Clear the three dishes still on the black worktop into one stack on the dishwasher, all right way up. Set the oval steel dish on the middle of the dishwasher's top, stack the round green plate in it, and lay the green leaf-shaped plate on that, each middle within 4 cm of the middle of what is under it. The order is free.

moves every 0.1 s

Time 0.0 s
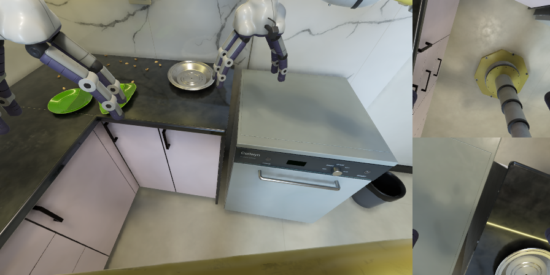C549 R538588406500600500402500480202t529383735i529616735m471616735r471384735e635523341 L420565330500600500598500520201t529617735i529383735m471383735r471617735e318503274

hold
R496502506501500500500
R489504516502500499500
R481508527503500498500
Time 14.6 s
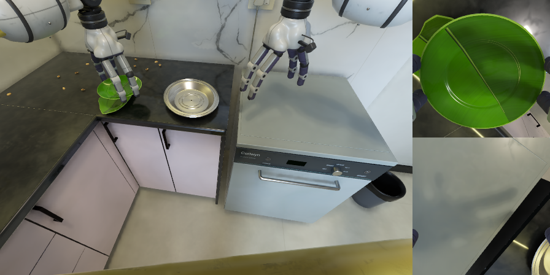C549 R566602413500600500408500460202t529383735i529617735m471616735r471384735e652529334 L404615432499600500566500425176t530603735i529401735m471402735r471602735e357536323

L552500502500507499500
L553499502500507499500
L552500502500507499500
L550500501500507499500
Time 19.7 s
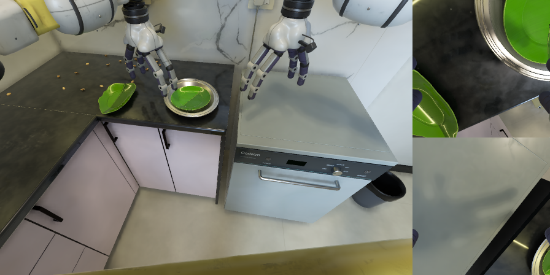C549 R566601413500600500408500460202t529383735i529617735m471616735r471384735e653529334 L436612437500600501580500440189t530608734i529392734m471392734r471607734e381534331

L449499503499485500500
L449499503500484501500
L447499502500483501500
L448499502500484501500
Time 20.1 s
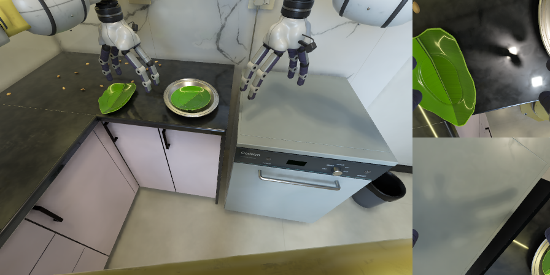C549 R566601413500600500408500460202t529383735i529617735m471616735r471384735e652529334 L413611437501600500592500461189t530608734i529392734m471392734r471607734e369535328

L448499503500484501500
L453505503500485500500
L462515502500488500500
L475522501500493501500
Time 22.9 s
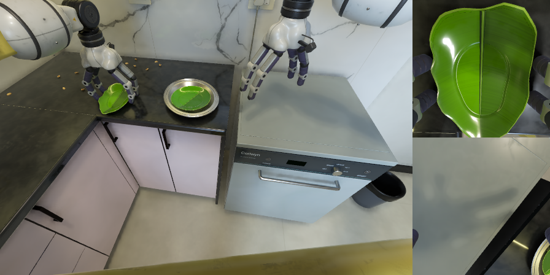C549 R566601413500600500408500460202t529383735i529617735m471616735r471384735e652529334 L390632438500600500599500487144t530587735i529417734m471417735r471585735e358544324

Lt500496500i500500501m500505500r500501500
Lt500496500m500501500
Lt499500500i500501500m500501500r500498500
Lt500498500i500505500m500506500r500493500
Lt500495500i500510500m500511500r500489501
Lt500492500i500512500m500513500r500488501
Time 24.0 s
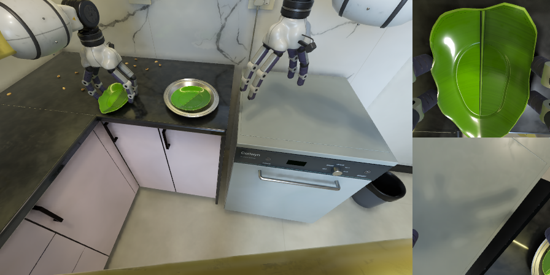C549 R566601413500600500408500460202t529383735i529617735m471616735r471384735e652529334 L390631438500600500599500487139t529583734i529418735m471421734r471585735e358544324

L500475500
L500479500
L500489500
hold
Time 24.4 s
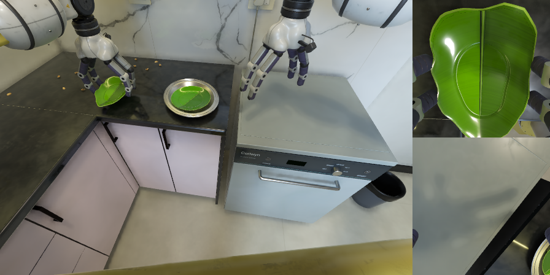C549 R566601413500600500408500460202t529383735i529617735m471616735r471384735e652529334 L390622438500600500599500487139t529583734i529418735m471421734r471585735e358540324

hold
L509492500
L520485500
L534481500500498500500
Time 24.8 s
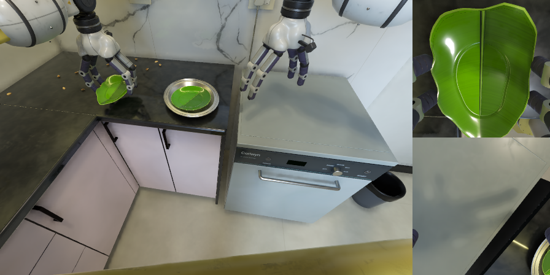C549 R566601413500600500408500460202t529383735i529617735m471616735r471384735e652529334 L394619438500600500599500487139t529583734i529418735m471421734r471584735e360538324

L544483500500495500500
L550490500499492500500
L554497500499490500500e531494510
L553500500500489501500
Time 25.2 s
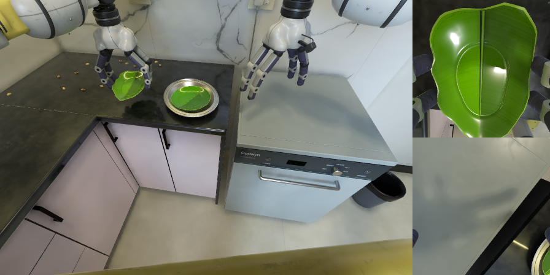C549 R566602413500600500408500460202t529383735i529617735m471616735r471384735e652529334 L415615438500600500600500499139t529583734i529418735m471421734r471584735e371535328

L553499499500488500500
L553499499500488499500
L553500500500489499500
L553500500500489500500
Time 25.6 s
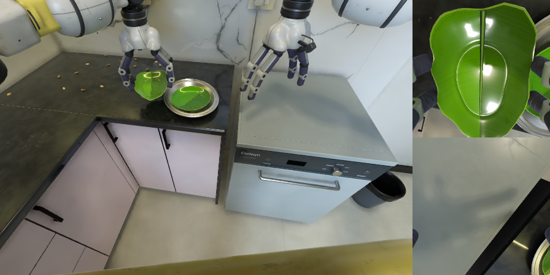C549 R566602413500600500408500460202t529383735i529617735m471616735r471384735e652529334 L439615438500600499598500518139t529583734i529418735m471421734r471584735e386535333

L554499500501489500500
L554499499501489500500
L553501499501489499500
L550505500501492499500
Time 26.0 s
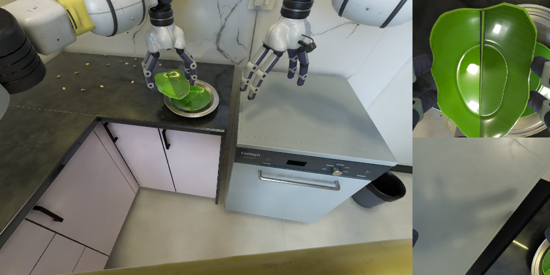C549 R566602413500600500408500460202t529383735i529617735m471616735r471384735e652529334 L462615438500600500593500536139t529583734i529418735m471421734r471584735e404536335

L545508500500495500500
L534508500
L523507500501500500500
L510503501
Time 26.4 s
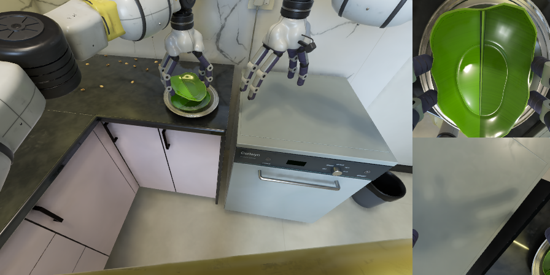C549 R566602413500600500408500460202t529383735i529617735m471616735r471384735e652529334 L478618438499600499591501541139t529583734i529418735m471421734r471584735e420539336

hold
L500499501
L500500500
L500501500
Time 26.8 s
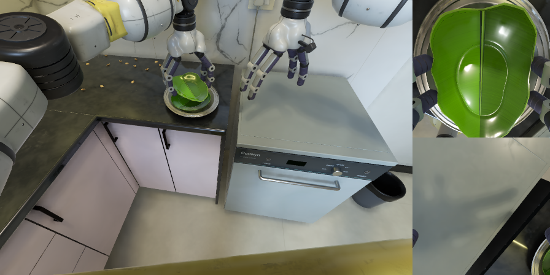C549 R566602413500600500408500460202t529383735i529617735m471616735r471384735e652529334 L479618438500600500591500541139t529583734i529418735m471421734r471584735e420539336

L499507500
L499514500
L500516500
L500514500
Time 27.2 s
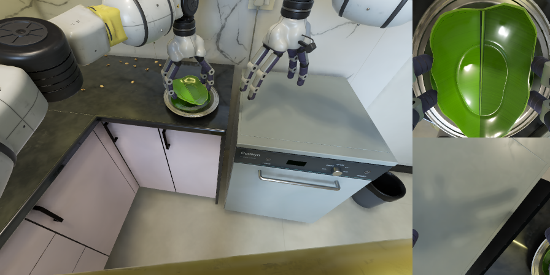C549 R566602413500600500408500460202t529383735i529617735m471616735r471384735e652529334 L479623438500600500591500541139t529583734i529418735m471421734r471584735e419541336

L500512500
L500510500
L500506500
hold
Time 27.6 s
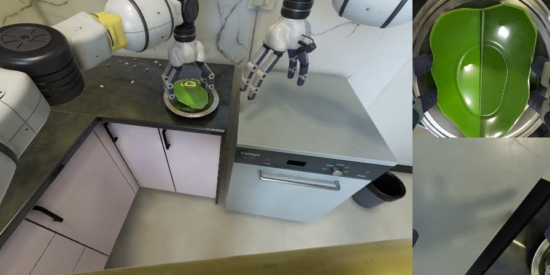C549 R566602413500600500408500460202t529383735i529617735m471616735r471384735e652529334 L479628438500600500591500541139t529583734i529418735m471421734r471584735e419544337

hold
Lt500494501i499509501m499510501r499490501
Lt500497500i500504500m500505500r500496500
Lt500501500i500499500m500499500r500501500
Lt500503500i500497500m500497500r500503500
Lt500504500i500496500m500496500r500504500
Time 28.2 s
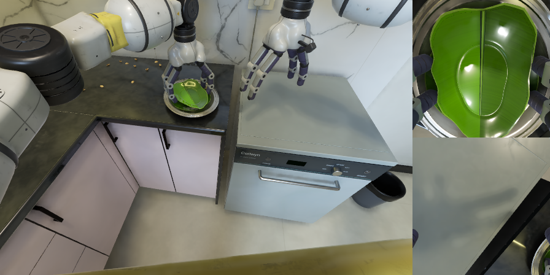C549 R566602413500600500408500460202t529383735i529617735m471616735r471384735e652529334 L479628438500600500591500541142t529585735i529417735m471419734r471586735e418544337

Lt500504500i500495500m500496500r500504500
Lr500502500
Lt500503500i500495500r500499500
L500501500
Lt500503500i500494500
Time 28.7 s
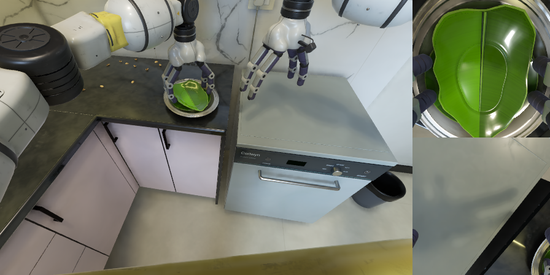C549 R566602413500600500408500460202t529383735i529617735m471616735r471384735e652529334 L479627438500600500591500541146t529587735i529415735m471415734r471588735e418543337

Lt500503499
L500493500t500504499i500493499
L499480500
L494468497t500501500i500498499m500496500
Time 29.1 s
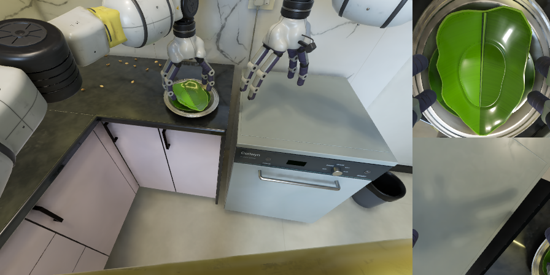C549 R566602413500600500408500460202t529383735i529617735m471616735r471384735e652529334 L479622438500600500591500540156t529591734i529409735m471415734r471588735e418542336

L486462493t500498501i500502500e481473495
L473470487i500503500m500497500e460474494
L461482481
R492501502 L453490477t500499500
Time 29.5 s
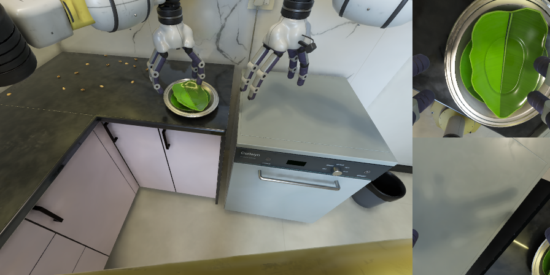C549 R565602414500600500408500460202t529383735i529617735m471616735r471384735e653529334 L466611431499600502591500541151t529589735i529412735m471412734r471588735e402531334

R482502504 L451492476t500499500
R470505508 L450492475
R458507511 L450493475
R451508513 L449492475
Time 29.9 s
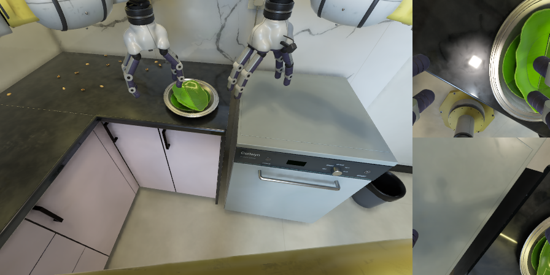C549 R551604417500600499408499460202t529383735i529617735m471616735r471384735e642529339 L444607420500600502591499540150t529588735i529412735m471412734r471588735e374526327

R451508513 L450492476
R450508513 L450492475
R451508512 L451493475e458494477
R451508512 L451492476
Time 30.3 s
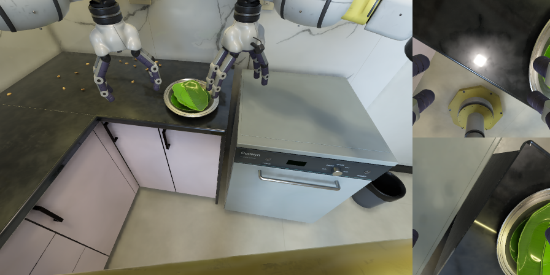C549 R529608423500600499408500460202t529383735i529617735m471616735r471384735e621531347 L423603409500600502592499540150t529588735i529412735m471412734r471588735e352524317

R450508513 L450491475
R450507513 L452493476
R449509513 L453493477
R450508513 L461494481
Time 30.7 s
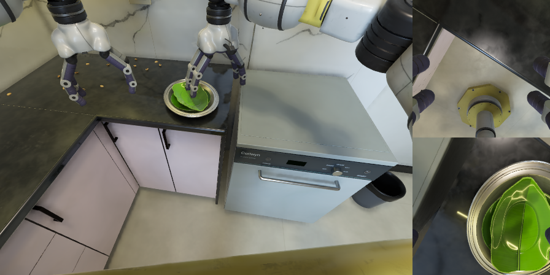C549 R507611428500600498408499460202t529383735i529617735m471616735r471384735e598533352 L402600399500600501591499540150t529588735i529412735m471412734r471588735e334523304

R450508513 L471496486e482497483
R452508513 L484499492e492497492
R455508512 L495499497
R462506511
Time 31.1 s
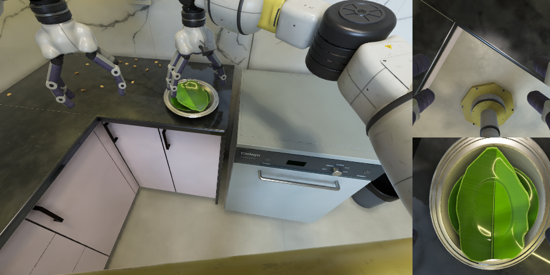C549 R486615433500600497408499460202t529383735i529617735m471616735r471384735e571538351 L397599396500600500591499540150t529588735i529412735m471412734r471588735e328523299

R473504508
R485502505
hold
hold
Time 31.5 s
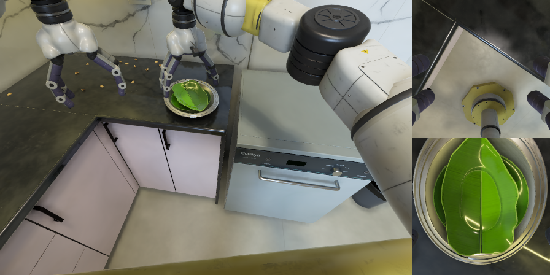C549 R480616435500600499408500460202t529383735i529617735m471616735r471384735e560539349 L396599396500600500591500541150t529588735i529412735m471412734r471588735e329523299

R501500501
hold
Rt500498499i500502499m500503499r500497499
Rt500489493i500511494m500511494r500489494
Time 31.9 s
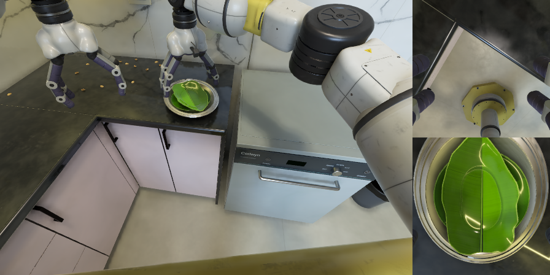C549 R480616435500600500408500460202t529382734i529618734m471618734r471382734e561539350 L397599396500600500591500541150t529588735i529412735m471412734r471588735e329523299

Rt500479485i500522487m500522487r500478487
Rt500474481i500527483m500527483r500473483
Rt500479484i500522485m500522485r500478485
Rt500490491i500512491r500488491
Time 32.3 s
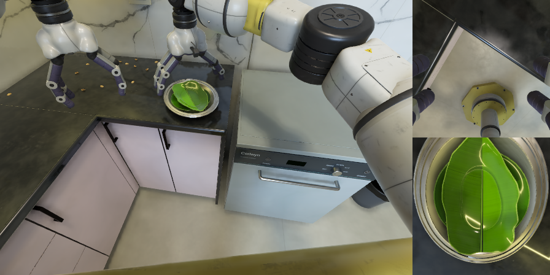C549 R480615435500600500408500460202t529354713i529646717m471646717r471354717e561539350 L397599396500600500591500541150t529588735i529412735m471412734r471588735e329523299

Rt500496496
Rt500500499
Rt500501500
R500507500
R499517501500501500500
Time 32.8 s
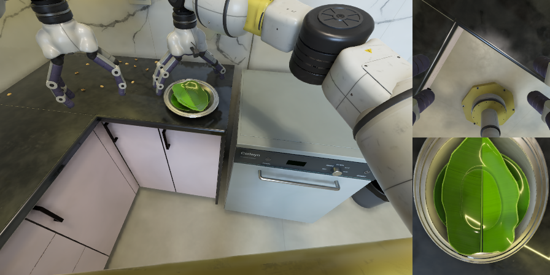C549 R480616435500600500408500460202t529353711i529647715m471648715r471352715e561540350 L397599396500600500591500541150t529588735i529412735m471412734r471588735e329523299

R499526501500502500500
R499530500
R500529500500501500500
R500525500
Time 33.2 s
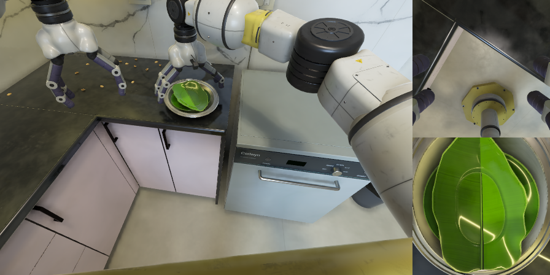C549 R480629435500600500408500462202t529353711i529647715m471648715r471352715e561546351 L397599396500600500591500541150t529588735i529412735m471412734r471588735e329523299

R500521500
R500518500
R500512500
hold
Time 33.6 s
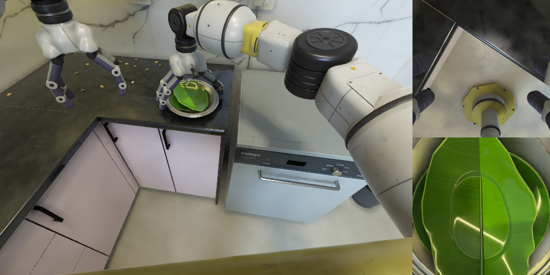C549 R480637435500600500407500462202t529353711i529647715m471648715r471352715e562550351 L397599396500600500591500541150t529588735i529412735m471412734r471588735e329523299

hold
hold
hold
Rt500505505i500494502m500494502r500506502
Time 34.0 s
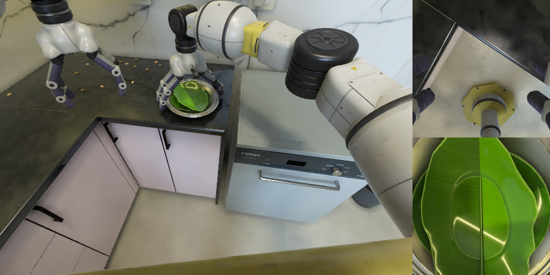C549 R480637435500600500407500462202t529353712i529647715m471648715r471353715e562550351 L397599396500600500591500541150t529588735i529412735m471412734r471588735e329523299

hold
R500500500t500505505i500494503m500494503r500506503
Rt500505505i500495504m500495504r500505504
Rt500505504i500495504m500495504r500505504
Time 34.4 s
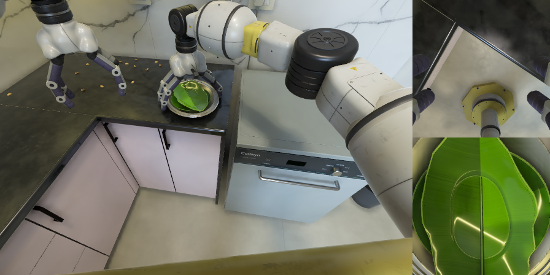C549 R480637435500600500407500462202t529360718i529639719m471640719r471360719e562550351 L397599396500600500591500541150t529588735i529412735m471412734r471588735e329523299

Rt500501501i500494505r500499499
Rt500499499i500499500m500493505
Rt500506503i500491504m500491504r500511505
Rt500515507i500480508m500481508r500525512
Rt500523510i500469512m500471510r500537515
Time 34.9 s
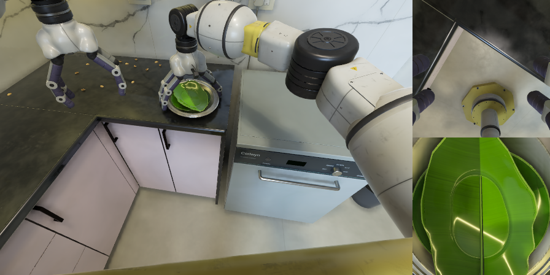C549 R480637435500600500407500462202t530361719i529637721m471635722r471361719e562550351 L397599396500600500591500541150t529588735i529412735m471412734r471588735e329523299

Rt500523509i500467512m500469511r500536514
Rt500521509
R500499500i500467513
R500493500
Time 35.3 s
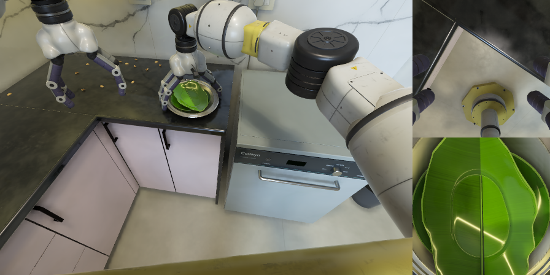C549 R480636435500600500407500462202t530363720i529636721m471635722r471363720e562550351 L397599396500600500591500541150t529588735i529412735m471412734r471588735e329523299

R500485500
R500480500
R500481500
R500489500
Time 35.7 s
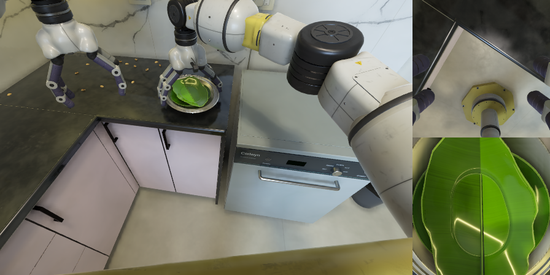C549 R480629435500600500407500462202t530363720i529636721m471635722r471363720e562546351 L397599396500600500591500541150t529588735i529412735m471412734r471588735e329523299

hold
R500499500
hold
R502497500
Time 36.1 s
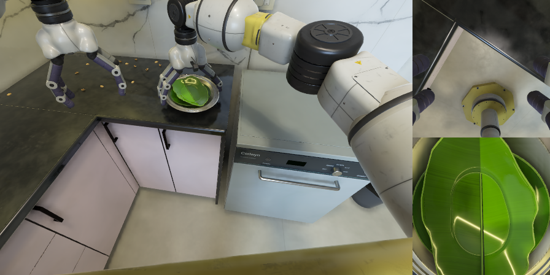C549 R480629435500600500407500462202t530363720i529636721m471635722r471363720e562546351 L397599396500600500591500541150t529588735i529412735m471412734r471588735e329523299

R511491499
R522485499
R534482499
R542484499
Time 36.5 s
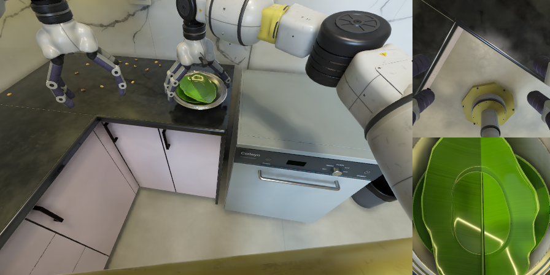C549 R491624435501600501407501462202t530363720i529636721m471635722r471363720e573542352 L397599396500600500591500541150t529588735i529412735m471412734r471588735e329523299

R547491499
R550497498e550493500
R552500498t499521509m500471511r500535514
R551499498
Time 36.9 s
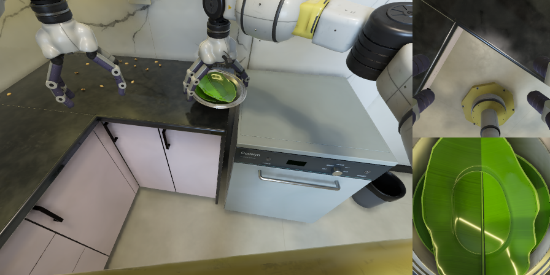C549 R513623435500600501408501462202t530363720i529636721m471635722r471363720e596539353 L396599396500600500591500541150t529588735i529412735m471412734r471588735e329523299

R551498498
R551499498
R550499498
R551499498
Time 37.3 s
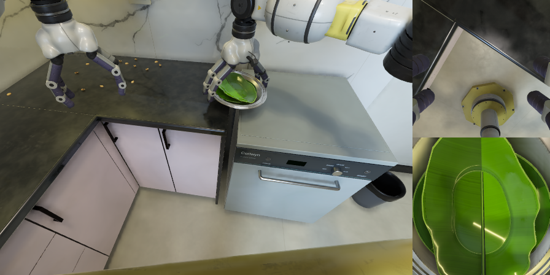C549 R535623434500600501408500462202t530363720i529636721m471635722r471363720e617539350 L397599396500600500591500541150t529588735i529412735m471412734r471588735e329523299

R551499499
R551499499
R551499498
R551499498
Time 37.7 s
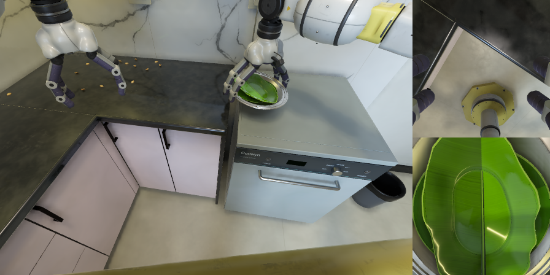C549 R558623433499600501408500462202t530363720i529636721m471635722r471363720e634539345 L396599396500600500591500541150t529588735i529412735m471412734r471588735e329523299

R549499498
R550500498e531498485
R550500498
R549499498
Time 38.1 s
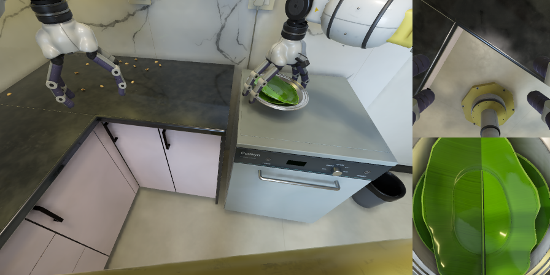C549 R580624433499600500408500462202t530363720i529636721m471635722r471363720e649540338 L396599396500600500591500541150t529588735i529412735m471412734r471588735e329523299

R550499498
R551499498
R551499498m500472511
R548501498
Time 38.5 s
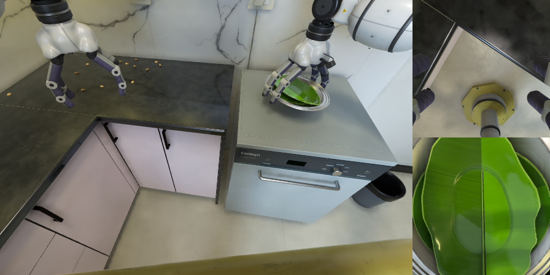C549 R602624432499600500408499462202t530363720i529636721m471635722r471363720e661541331 L397599396500600500591500541150t529588735i529412735m471412734r471588735e329523299

R542509499
R533517499e513505491
R522524499e508507495
R512525500e505509497
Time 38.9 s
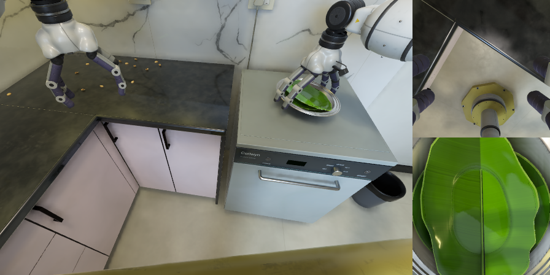C549 R615633432499600499408499462202t530363720i529636721m471635722r471363720e668544326 L396599396500600500591500541150t529588735i529412735m471412734r471588735e329523299

R505521500e502507499
R502515500
R500510500
R500507499
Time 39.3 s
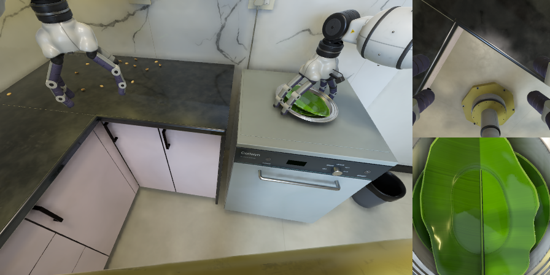C549 R616639432500600500407500462202t530363720i529636721m471635722r471363720e669547327 L397599396500600500591500541150t529588735i529412735m471412734r471588735e329523299

R500503499
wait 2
R500505499t499515507i500477510m500481508r500524511
Rt500504502i500494503m500495502r500507503
Rt500499499i500501499m500501499r500499499
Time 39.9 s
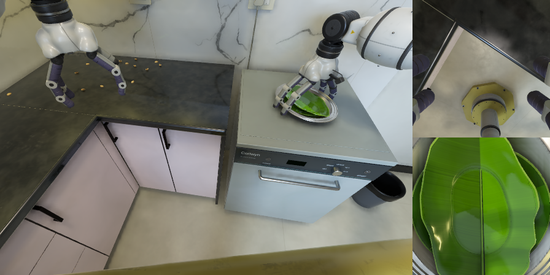C549 R616640432500600500407500462202t530362719i529638720m471636721r471362720e669548326 L397599396500600500591500541150t529588735i529412735m471412734r471588735e329523299

Rt500497497i500503498m500503498r500497498
Rt500495495i500506497m500507497r500494497
R500502500t500493493i500510496m500511495r500490496
Rt500494494i500509496m500510495r500491496
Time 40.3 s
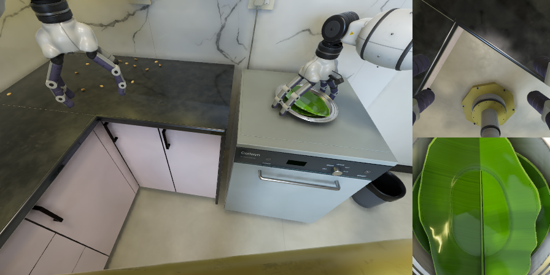C549 R616641432500600500407500462202t530355713i529647716m471645717r471353715e669548326 L397599396500600500591500541150t529588735i529412735m471412734r471588735e329523299

Rt500497497i500504498m500505497r500496498
R500497500t500499500
R500489500
R500478500
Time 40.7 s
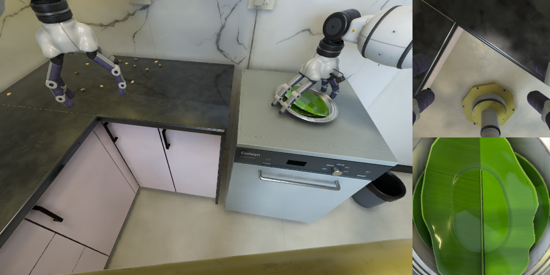C549 R616637432500600500407500462202t530353712i529648715m471648715r471352715e669547326 L396599396500600500591500541150t529588735i529412735m471412734r471588735e329523299

R500467500
R499461499
R499460497
R499461493
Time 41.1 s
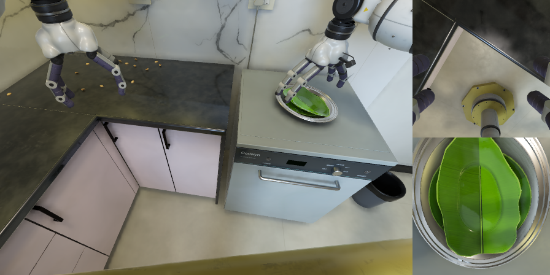C549 R616620431500600501407500462202t530353712i529648715m471648715r471352715e669541325 L397599396500600500591500541150t529588735i529412735m471412734r471588735e329523299

R498465482e508484490
R496471470e515486484
R495478461e521490478
R494484455
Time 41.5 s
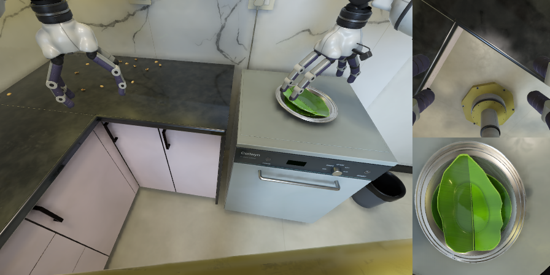C549 R615608417501600502407502462202t530353712i529648715m471648715r471352715e676536318 L397599396500600500591500541150t529588735i529412735m471412734r471588735e329523299

R494487453
R494487453
R494488456
R495490461
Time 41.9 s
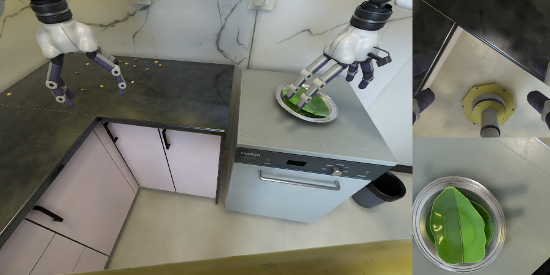C549 R612602397501600503407502462202t530353712i529648715m471648715r471352715e686535307 L397599396500600500591500541150t529588735i529412735m471412734r471588735e329523299

R496492470
R497495480e504497494
R498499490e501497498
Re498498502
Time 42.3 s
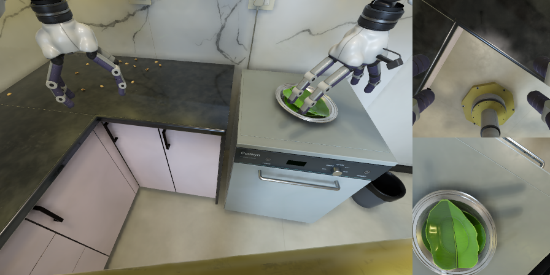C549 R611601389500600501407501462202t530353712i529648715m471648715r471352715e690534302 L397599396500600500591500541150t529588735i529412735m471412734r471588735e329523299

hold
hold
hold
hold
